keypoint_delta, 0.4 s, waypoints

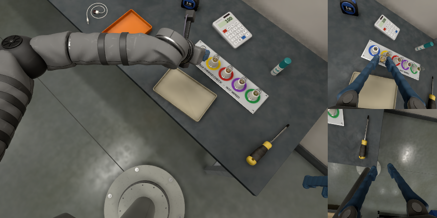R 394 549 -48, 1 100 0, 90 0 -44, 34. L 130 620 378, 48 77 43, 82 -22 -52, 20. Camera 1531, 0 96 28, 100 0 0

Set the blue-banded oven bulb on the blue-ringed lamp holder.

R500500500499500500499500500 L516548545491496521506478524
